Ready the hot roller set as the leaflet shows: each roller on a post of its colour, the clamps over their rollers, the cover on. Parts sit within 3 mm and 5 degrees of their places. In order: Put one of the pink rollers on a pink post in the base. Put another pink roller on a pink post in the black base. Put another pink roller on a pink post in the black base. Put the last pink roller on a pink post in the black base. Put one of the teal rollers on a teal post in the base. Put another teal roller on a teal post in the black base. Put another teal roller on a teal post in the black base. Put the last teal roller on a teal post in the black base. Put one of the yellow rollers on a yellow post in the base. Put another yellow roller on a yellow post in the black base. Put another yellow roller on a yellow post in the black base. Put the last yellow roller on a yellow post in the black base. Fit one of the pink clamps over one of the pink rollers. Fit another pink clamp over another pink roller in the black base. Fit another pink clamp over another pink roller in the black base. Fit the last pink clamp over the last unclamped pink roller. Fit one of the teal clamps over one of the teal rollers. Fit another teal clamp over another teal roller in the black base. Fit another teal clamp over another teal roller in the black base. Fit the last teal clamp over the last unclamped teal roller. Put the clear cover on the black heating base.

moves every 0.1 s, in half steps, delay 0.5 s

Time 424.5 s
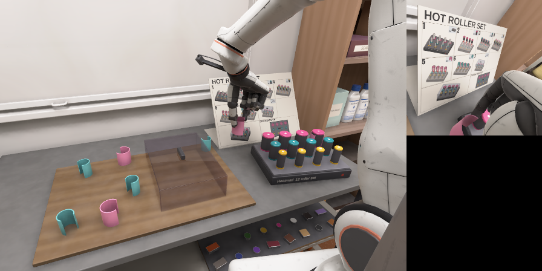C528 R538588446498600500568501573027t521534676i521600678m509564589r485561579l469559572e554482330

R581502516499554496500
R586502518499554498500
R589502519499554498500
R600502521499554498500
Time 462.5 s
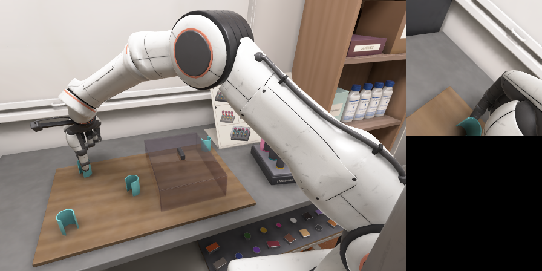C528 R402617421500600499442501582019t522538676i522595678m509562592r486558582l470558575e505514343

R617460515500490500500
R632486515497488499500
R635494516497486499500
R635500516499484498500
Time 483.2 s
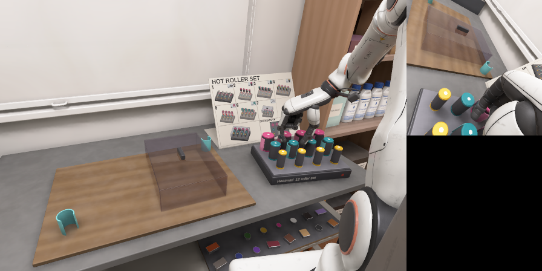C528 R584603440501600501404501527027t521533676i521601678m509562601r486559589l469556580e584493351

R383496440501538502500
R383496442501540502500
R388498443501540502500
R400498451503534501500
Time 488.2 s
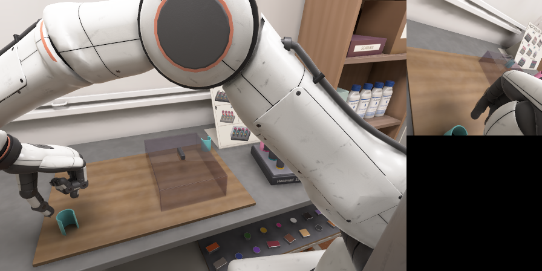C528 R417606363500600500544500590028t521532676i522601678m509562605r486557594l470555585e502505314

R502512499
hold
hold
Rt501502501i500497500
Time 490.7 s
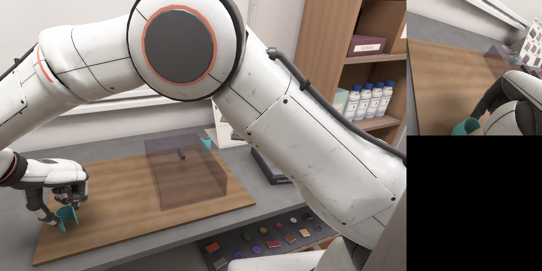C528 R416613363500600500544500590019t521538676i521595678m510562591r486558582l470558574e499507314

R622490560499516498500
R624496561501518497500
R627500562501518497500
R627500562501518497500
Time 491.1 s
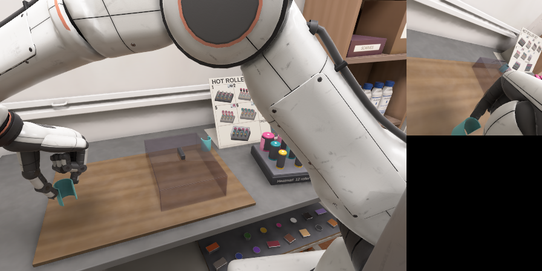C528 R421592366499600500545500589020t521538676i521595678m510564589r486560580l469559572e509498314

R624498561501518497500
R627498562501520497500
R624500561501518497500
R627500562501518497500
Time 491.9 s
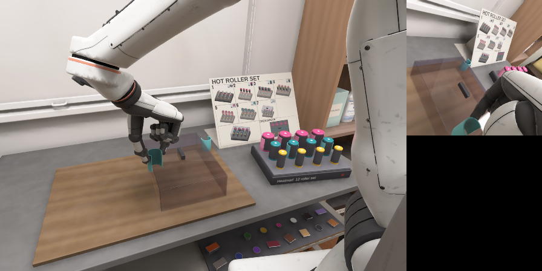C528 R473588391498600499565502576020t521538676i521595678m510564589r485561579l469559572e540482317

R626498560501518497500
R626500560503518497500
R624500561503518497500
R627500562503518497500
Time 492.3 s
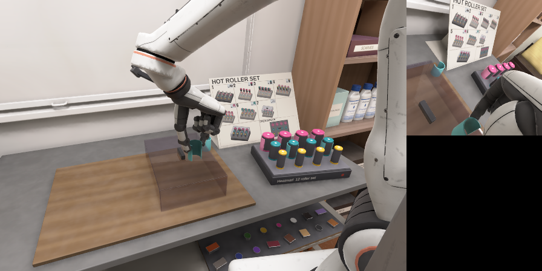C528 R501588405498600499574502567020t521538676i521595678m510564589r485561579l469559572e550479317

R624500559503516497500
R621502558503514497500
R606504553503510497500
R588510543503506497500
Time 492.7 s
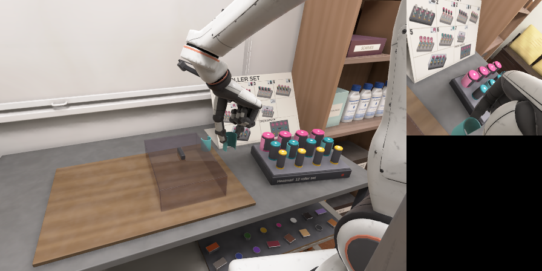C528 R528588418499600499582502557020t521538676i521595678m510564589r485561579l469559572e555479318

R558518527503504497500
R530520512
R510512505
R503504501
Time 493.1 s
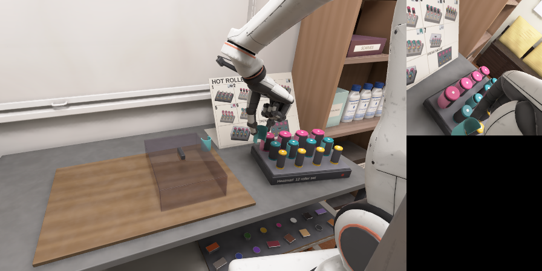C528 R554588431499600499588502547020t521538676i521595678m510564589r485561579l469559572e558480323

hold
hold
hold
hold
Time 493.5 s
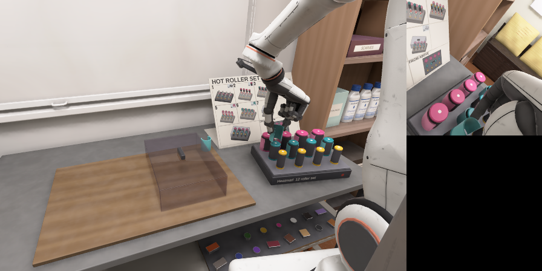C528 R568591438499600499590501544020t521538676i521595678m510564589r485561579l469559572e560481329

R500498496
hold
hold
hold
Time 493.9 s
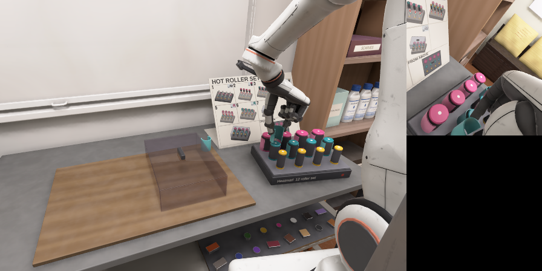C528 R568592438500600500590500544020t521538676i521595678m510564589r485561579l469559572e560481329

R504504500
R504510500
R504514500
R502516499
R501526497
R501536497
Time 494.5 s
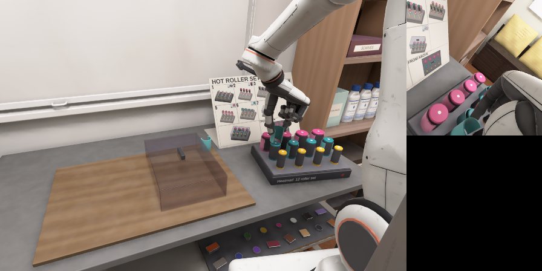C528 R568592438500600500590500544020t521538676i521595678m510564589r485561579l469559572e560481329

R501552497
R501562497
R501552497
R502530499
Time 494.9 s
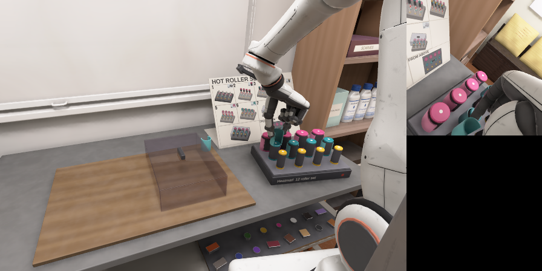C528 R569596438500600500590500544020t521538676i521595678m510564589r485561579l469559572e559482331

R501510497
R501502497
hold
hold
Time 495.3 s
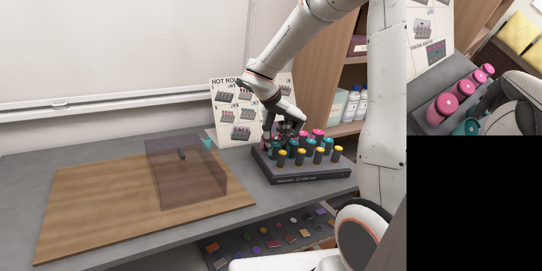C528 R569608438500600499590500544020t521538676i521595678m510564589r485561579l469559572e558484336

Rt500509498i501491498
Rt500503499i500497499
Rt500499500i500501500
Rt500499500i500501500
Rt500499500i500502500
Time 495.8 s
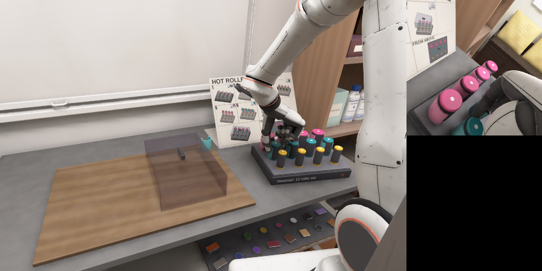C528 R569610438500600500590500544020t521537676i521595678m510564589r485561579l469559572e558485338

Rt500498500i500502500
Ri500502500
Rm500500501r500500501l500500501
R499494498i500501500m500499507r500499502l500499502
R499478498i500501500m499499508r501497509l500497507
R496456501500502500500t500503500i500498500m499499514r501496514l501496512
R476436511500504500500t500508500i500491500
R449430524500506500500t500511500i501488500r499500505l501500505
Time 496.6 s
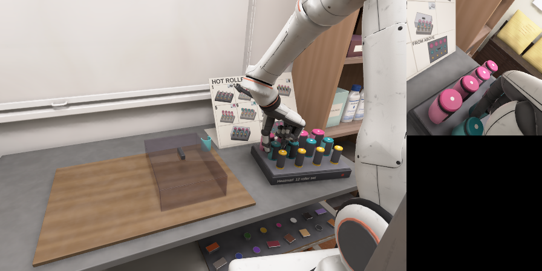C528 R569610438500600500590500544025t521534676i521598678m510564589r485561579l469559572e558485338

R413452540498514501500t500510500i501488500
R386482555498524501500t500501500i500498500l501500500
R375500559497526499500t501504499i501494498m500500498r500500498l501500498
R377504558500526500500t500502500i500498500m500499500r501500500l501500500
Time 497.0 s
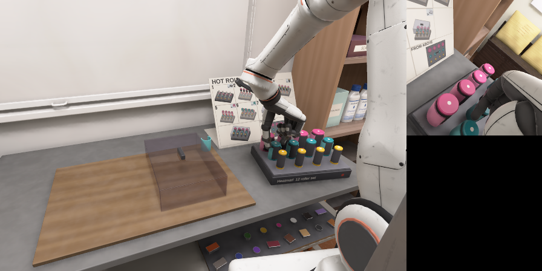C528 R568604439500600500590500543023t521536676i521598678m509561602r487557591l469555582e558484336

R387504552501524502500m500499500r500500501l500500501
R400504547501520502500t500498501i499503501m500500501r500500501
R408510544501520502500t500504499i500495499m500501499r500500499l500500499
R418528538501518502500t500502500i500499500m500501500r500499500l501500500
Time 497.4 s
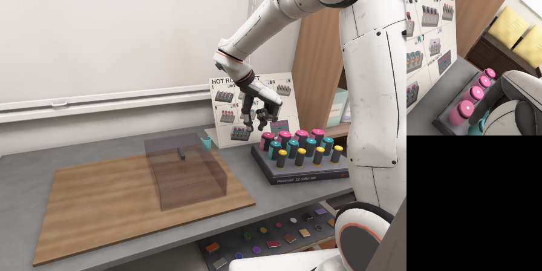C528 R548595449500600500595500530008t521545676i522587678m509562606r486557594l470556584e551487343

R432544530499512503500t500504499i500496499m500500499r500500499l501500499
R463546516501506502500t500499501i500502501m500500501r500500501l500500501
R488536507t500499501
R498518501
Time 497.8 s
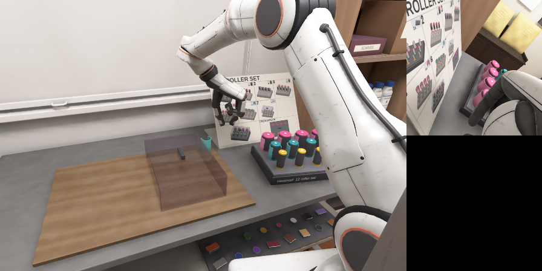C528 R524596460501600500599499513006t521546677i522585678m509561605r486557594l469556585e537503360

hold
R504498499501500502500
R504498499
hold
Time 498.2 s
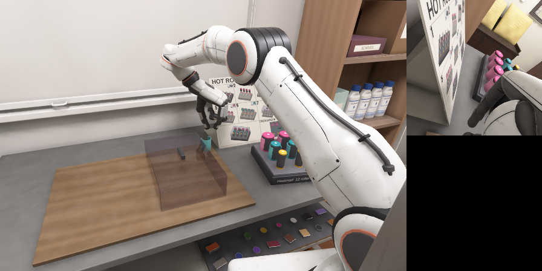C528 R512604466501600500600499504002t521549676i523583678m509562605r486557594l470555584e528521370

hold
R501510497
R503530497
R503540497
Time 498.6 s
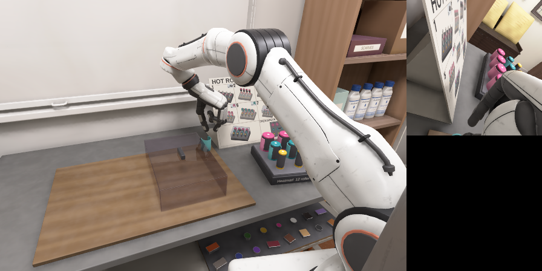C528 R512606466500600500600500504003t521548677i523584679m509562606r486557594l469555585e527522371

R504538499
R504534499
R503528497
R501514497
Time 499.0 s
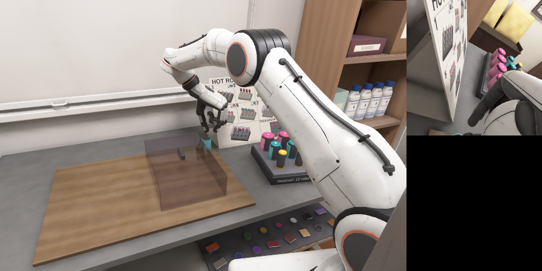C528 R512608466500600500600500504003t521548677i523584679m509562606r486557594l469555585e527522371

hold
R502498499
Rt500506500i500495500
Rt500507500i500494500
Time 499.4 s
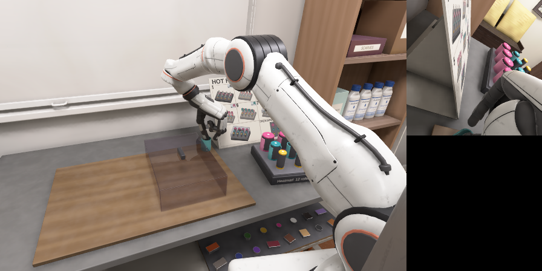C528 R512616466500600500600500504003t521548677i523584679m509562606r486557594l469555585e527525372

Rt500507499i501493499
Rt500506499i501493499
Rt500501499i500498499
Rt500504499i500496499m500500498r500500498l501500499
Rt500508497i501492497m500499495r500500496l501501496
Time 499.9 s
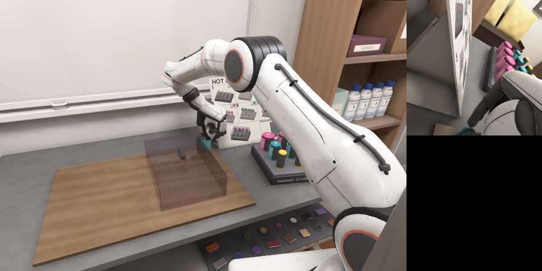C528 R512618466500600500600500504000t521551677i522582679m509562606r486557594l469555585e527525372

Rt501510497i502491497r500500496
Rt501509497m500500495r500500496l501501496
R503492497i501491497m500500495r500500496l501501497
R501474497r500500496l501501497
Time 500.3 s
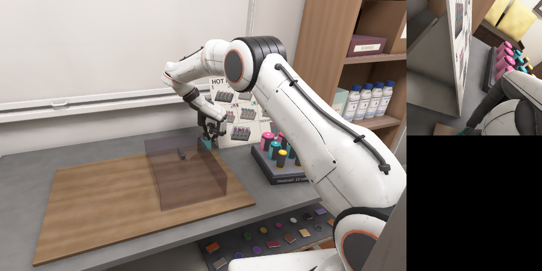C528 R512618466500600500600500504000t521555676i523577678m509562606r486557594l469555585e527525372

R502450499m500500496r500501496l500501497
R502422499m500500496r500501496l500500497
R496402495500498500500m500500496r499501496l500501497
R473392487500492500500m500500496r499501496l500501497
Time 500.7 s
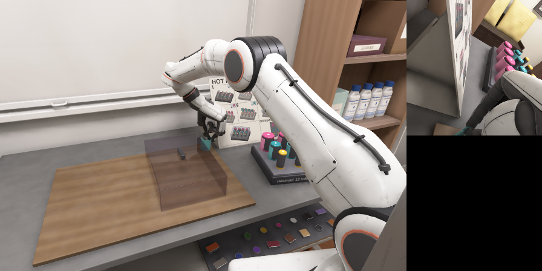C528 R512618466500600500600500504000t521557676i524576678m509562599r486557589l470557580e527525372

R443404475500482500500
R408440463499470498500m500501497r500502498l500501498
R383472453499460498500
R372494447500456500500m500502498r500502499
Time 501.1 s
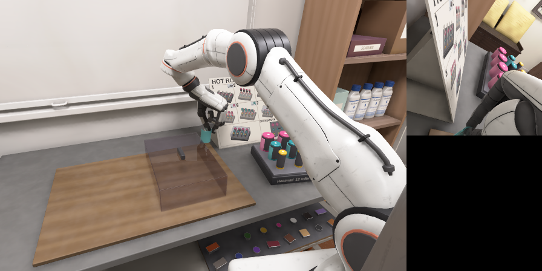C528 R512605466500600500600500504000t521557676i523576678m509562594r486558584l470558576e528522371

R371498445501456502500
R374498446499456503500
R372498447499454503500
R373502448501456502500
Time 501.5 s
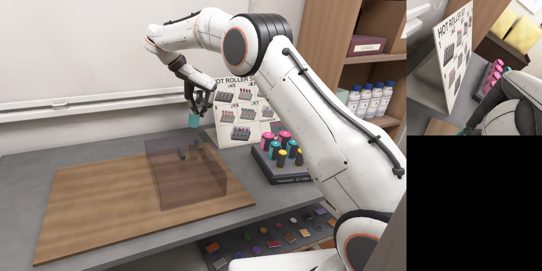C528 R496588460500600500598500521000t521557676i523575678m509563590r486559580l469559573e525516364

R377512449501458502500
R392538454501462502500
R418562465500468504500
R453576479500482504500
